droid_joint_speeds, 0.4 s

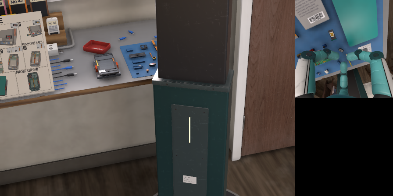R joints -19 -12 110 26 -75 130, 319 121 30, -2 -8 -100, -38 -92 8, 20, tips 0 -21 136, 14 8 136, -14 8 136. Torso joints 821. Base. Camera -1395 -237 979, 80 24 -55, 26 -96 -5

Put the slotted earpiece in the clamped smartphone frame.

[0.01, -0.06, 0.02, 0.07, 0.16, 0.08, 0.93, 0.000, 0.006, -0.003, -0.008, -0.004, -0.004, 0.008, -0.004, -0.004, 0.000, 0.000, 0.000, 0.000]
